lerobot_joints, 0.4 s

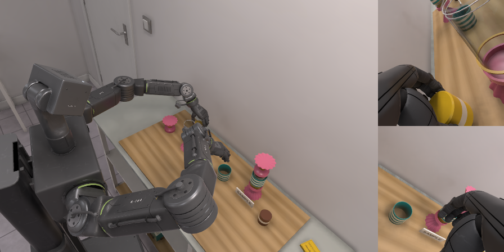R joints 132 35 -126 115 79 -59 83, 522 -114 256, -1 0 -100, 100 -1 -1, 62, tips 13 3 105, 18 76 105, 3 78 105, -10 78 102, -23 80 90. L joints 80 38 -88 56 114 -55 -51, 652 222 89, 0 0 -100, -51 86 0, 41, tips 13 -12 104, 18 -65 105, 3 -66 105, -10 -60 102, -23 -62 92. Torso joints 716. Base. Camera 134 -605 1016, 35 63 -69, 89 -45 4
{"right_j1.pos": 132.1, "right_j2.pos": 35.0, "right_j3.pos": -125.6, "right_j4.pos": 115.3, "right_j5.pos": 79.2, "right_j6.pos": -59.2, "right_j7.pos": 82.7, "right_grip.pos": 77, "right_thumb_x.pos": 12.8, "right_thumb_y.pos": 2.6, "right_thumb_z.pos": 104.7, "right_index_x.pos": 17.6, "right_index_y.pos": 76.2, "right_index_z.pos": 105.2, "right_middle_x.pos": 3.4, "right_middle_y.pos": 78.5, "right_middle_z.pos": 105.3, "right_ring_x.pos": -10.4, "right_ring_y.pos": 78.3, "right_ring_z.pos": 102.2, "right_little_x.pos": -23.5, "right_little_y.pos": 80.4, "right_little_z.pos": 89.7, "left_j1.pos": 80.0, "left_j2.pos": 37.7, "left_j3.pos": -88.2, "left_j4.pos": 56.0, "left_j5.pos": 113.9, "left_j6.pos": -55.5, "left_j7.pos": -51.3, "left_grip.pos": 51, "left_thumb_x.pos": 12.7, "left_thumb_y.pos": -12.1, "left_thumb_z.pos": 104.4, "left_index_x.pos": 18.1, "left_index_y.pos": -65.4, "left_index_z.pos": 105.2, "left_middle_x.pos": 3.1, "left_middle_y.pos": -65.8, "left_middle_z.pos": 105.4, "left_ring_x.pos": -10.4, "left_ring_y.pos": -60.1, "left_ring_z.pos": 102.2, "left_little_x.pos": -23.1, "left_little_y.pos": -61.6, "left_little_z.pos": 91.8, "t1.pos": 715.5, "forward.pos": 0.0, "left.pos": 0.0, "turn_left.pos": 0.0}

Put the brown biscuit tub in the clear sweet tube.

{"right_j1.pos": 119.9, "right_j2.pos": 47.9, "right_j3.pos": -125.5, "right_j4.pos": 107.2, "right_j5.pos": 69.4, "right_j6.pos": -54.1, "right_j7.pos": 69.0, "right_grip.pos": 80, "right_thumb_x.pos": 12.7, "right_thumb_y.pos": 1.7, "right_thumb_z.pos": 104.6, "right_index_x.pos": 17.6, "right_index_y.pos": 77.4, "right_index_z.pos": 105.3, "right_middle_x.pos": 3.4, "right_middle_y.pos": 77.4, "right_middle_z.pos": 105.3, "right_ring_x.pos": -10.5, "right_ring_y.pos": 78.3, "right_ring_z.pos": 102.2, "right_little_x.pos": -23.4, "right_little_y.pos": 79.6, "right_little_z.pos": 90.4, "left_j1.pos": 92.9, "left_j2.pos": 42.4, "left_j3.pos": -89.2, "left_j4.pos": 67.3, "left_j5.pos": 112.6, "left_j6.pos": -62.9, "left_j7.pos": -38.3, "left_grip.pos": 32, "left_thumb_x.pos": 13.0, "left_thumb_y.pos": -24.4, "left_thumb_z.pos": 103.3, "left_index_x.pos": 17.8, "left_index_y.pos": -57.7, "left_index_z.pos": 104.2, "left_middle_x.pos": 3.3, "left_middle_y.pos": -59.9, "left_middle_z.pos": 104.4, "left_ring_x.pos": -10.4, "left_ring_y.pos": -58.6, "left_ring_z.pos": 102.2, "left_little_x.pos": -23.1, "left_little_y.pos": -60.0, "left_little_z.pos": 91.8, "t1.pos": 715.4, "forward.pos": 0.0, "left.pos": -0.1, "turn_left.pos": 0.0}
